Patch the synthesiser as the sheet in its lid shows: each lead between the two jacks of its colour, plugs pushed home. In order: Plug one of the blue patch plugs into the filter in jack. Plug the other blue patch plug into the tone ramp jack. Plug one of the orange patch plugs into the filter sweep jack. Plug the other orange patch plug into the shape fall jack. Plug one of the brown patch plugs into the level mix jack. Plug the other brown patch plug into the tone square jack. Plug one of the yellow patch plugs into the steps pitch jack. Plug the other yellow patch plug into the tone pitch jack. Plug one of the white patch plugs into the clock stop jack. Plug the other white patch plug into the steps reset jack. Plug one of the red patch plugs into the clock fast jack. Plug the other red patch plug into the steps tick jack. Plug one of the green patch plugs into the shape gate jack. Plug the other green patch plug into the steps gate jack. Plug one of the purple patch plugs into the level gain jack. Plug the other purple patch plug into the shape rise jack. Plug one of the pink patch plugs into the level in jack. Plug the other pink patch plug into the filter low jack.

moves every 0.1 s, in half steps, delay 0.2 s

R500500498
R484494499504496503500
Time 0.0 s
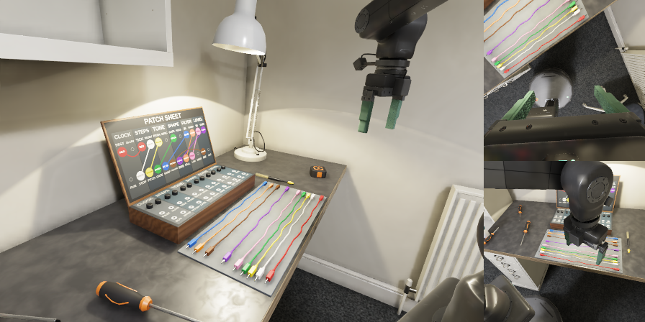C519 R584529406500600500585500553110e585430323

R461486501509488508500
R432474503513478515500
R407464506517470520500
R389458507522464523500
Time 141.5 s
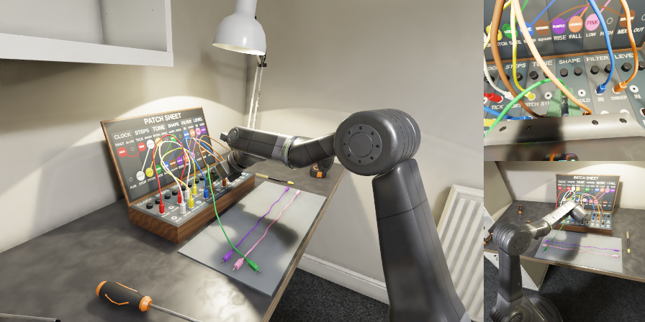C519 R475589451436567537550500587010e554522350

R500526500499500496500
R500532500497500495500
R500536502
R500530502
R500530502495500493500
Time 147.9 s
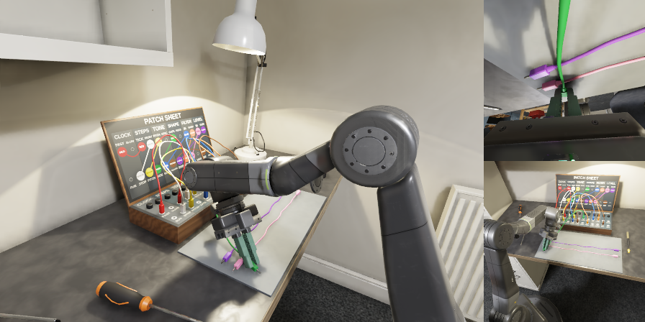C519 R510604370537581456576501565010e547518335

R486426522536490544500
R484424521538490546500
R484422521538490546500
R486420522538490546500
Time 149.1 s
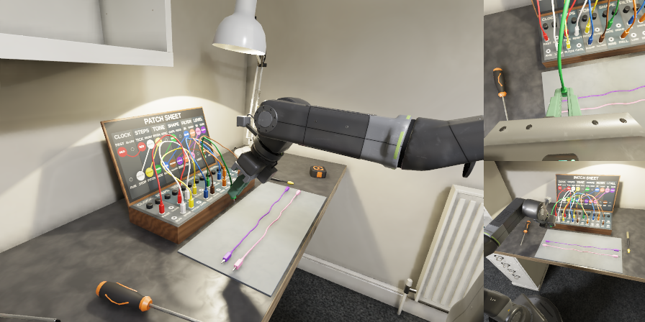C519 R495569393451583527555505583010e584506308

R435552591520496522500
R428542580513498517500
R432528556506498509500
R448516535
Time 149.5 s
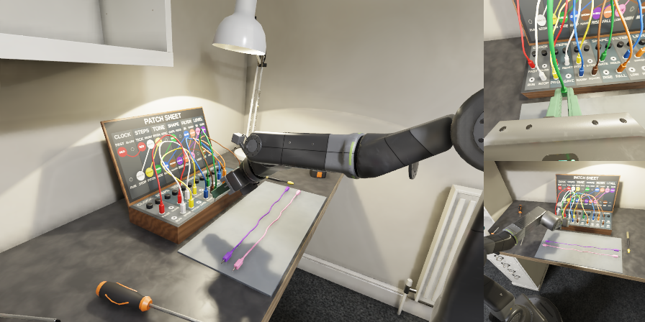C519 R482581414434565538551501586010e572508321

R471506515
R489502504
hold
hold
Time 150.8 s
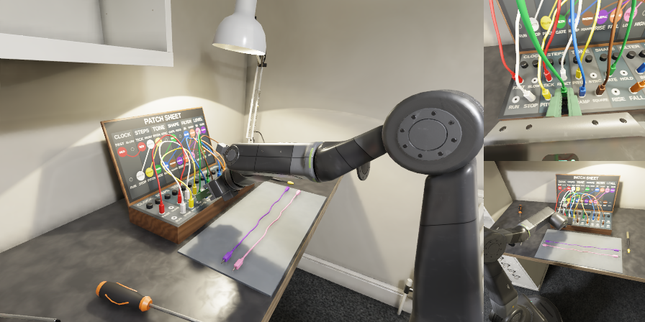C519 R471588422431561539550500587010e561512331

R498526500497500495500
R498532500497500493500
R498536500
R500532500
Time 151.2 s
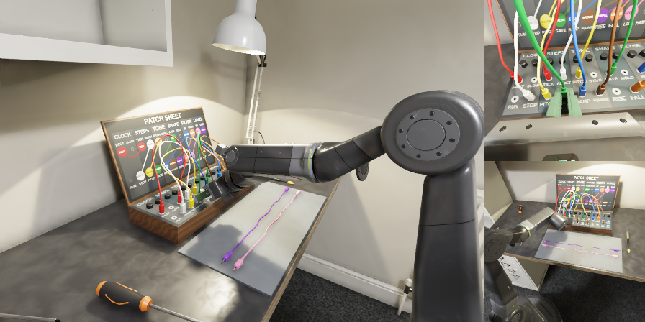C519 R471589423432561540550500587010e561513331

R500530500495500495500
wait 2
R500516500497500495500
R500506498498500498510
R500502498498500498507
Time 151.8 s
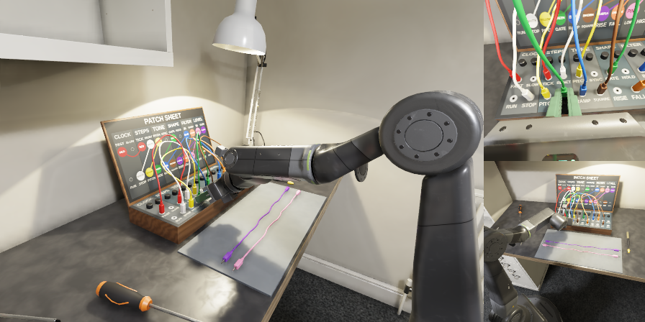C519 R471590423432561540550499587010e560513332

hold
hold
hold
hold
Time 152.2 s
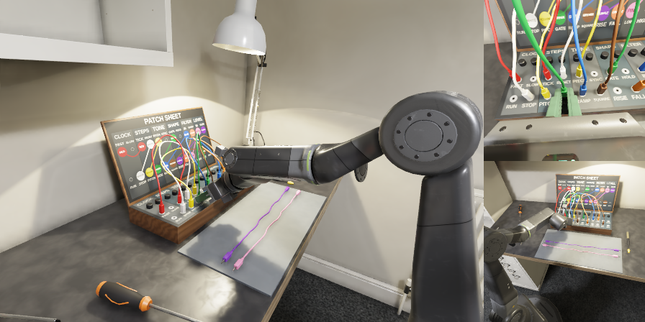C519 R471590423432562540550499587013e561513331

R505494497
R521480488
R543464480502498498500
R568458487505490487500
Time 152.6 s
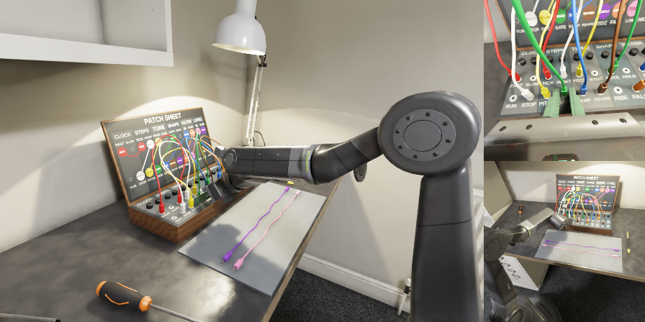C519 R471590422433563539550499587017e561513331

R585464504508480471500
R584482529512470458500
R577498545514466450500
R571508554514464448500
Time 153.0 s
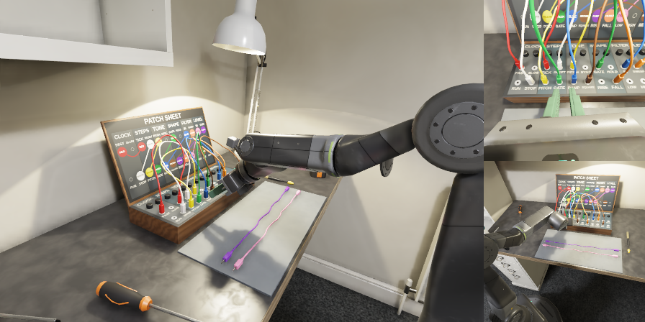C519 R484583420436568537543492590017e569510326

R573506555514464448500
R573504555514464448500
R573504555514466448500
R573504555514466448500
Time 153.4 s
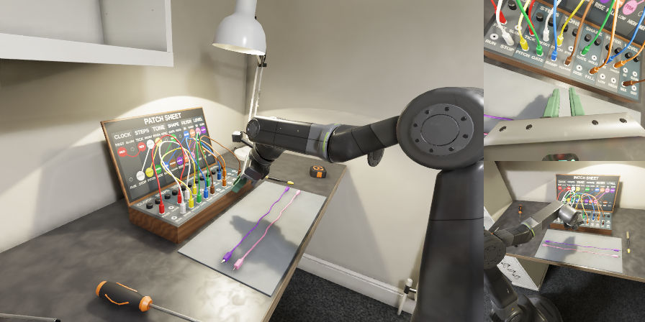C519 R500583431456584530511472595017e567512333

R573502555516464448500
R573502557516464448500
R573502557514466450500
R573500557514466450500
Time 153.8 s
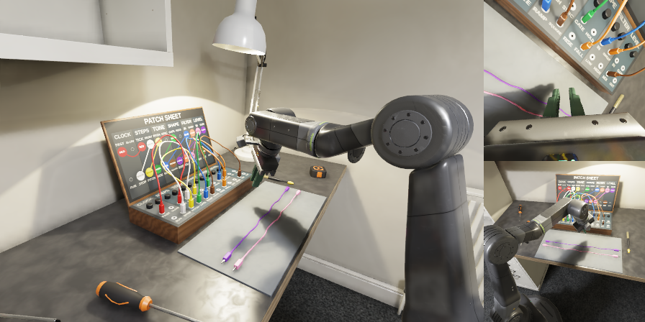C519 R515584443482593532474464590017e563515341

R573498557516464448500
R571502556516464448500
R567508556516464448500
R556530548516466450500
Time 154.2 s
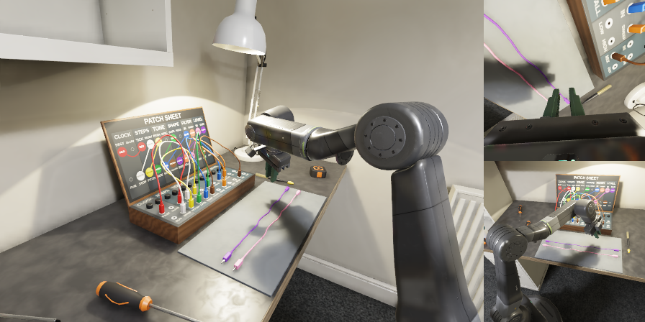C519 R530584456508591540440472575017e561518348

R544552537513468454500
R528560522511476463500
R514554511509484475500
R504532503504490489500
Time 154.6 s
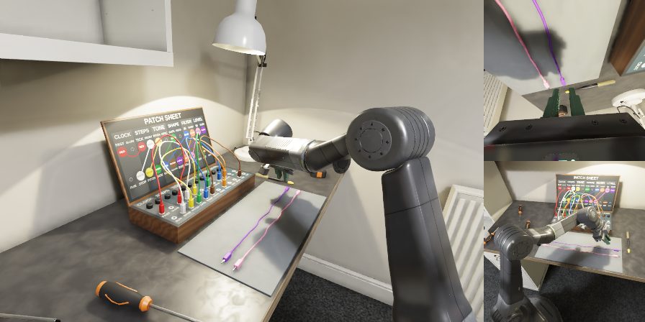C519 R543591466527580554416492554017e560521352

hold
R500500498
hold
R502498500502502500503
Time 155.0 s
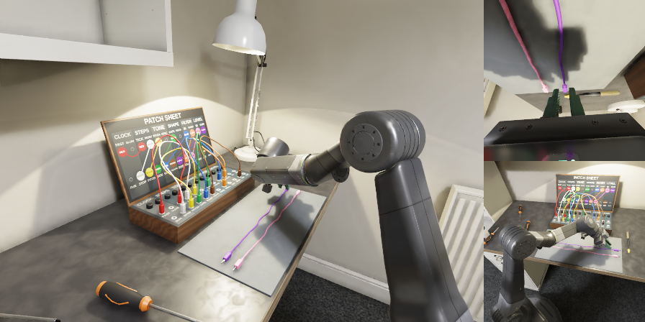C519 R544598468531575559412500547017e559522355

R508500514
R515506527500502500500
R520512534500502500500
R520516532502504500500
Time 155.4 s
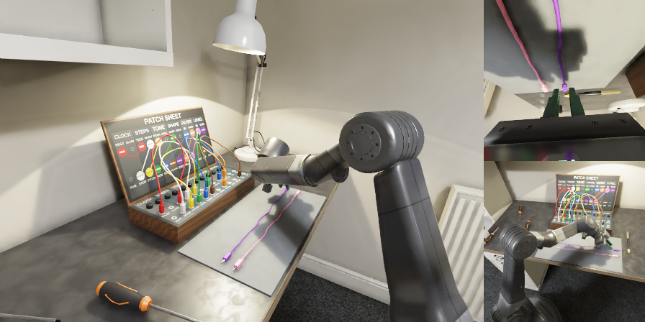C519 R545599470532574559412500548017e559523355

R517520526
R513522519
R506514509
hold
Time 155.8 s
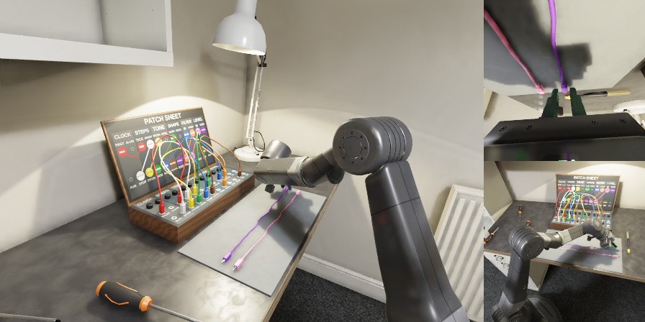C519 R549603476533574559413500549020e559526361

R500498498
R500498498500500500480
hold
hold
hold
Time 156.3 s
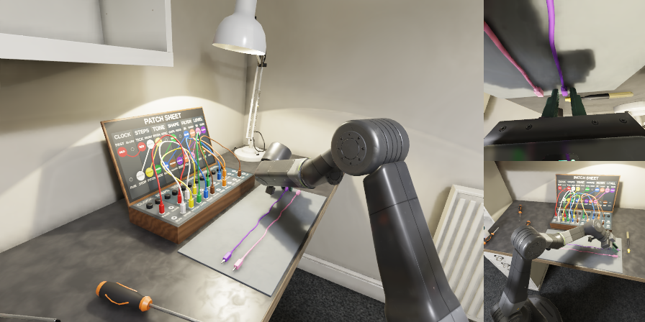C519 R549604477533574559413500549020e558527363

hold
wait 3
R500476498498508510500
R499452496496516522500
R493434493492524533500
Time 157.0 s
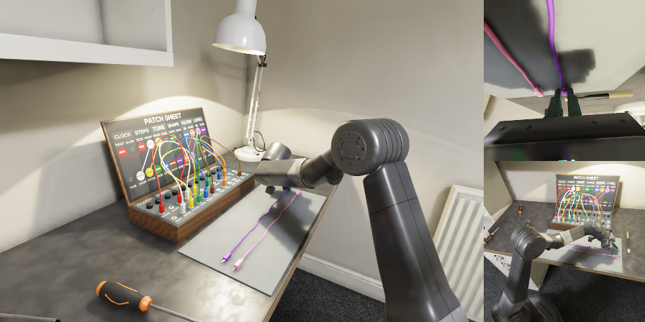C519 R549604477533574558413499550010e558527363

R487432491488530542500
R481444494487534546500
R474462495487536548500
R471480494487536548500
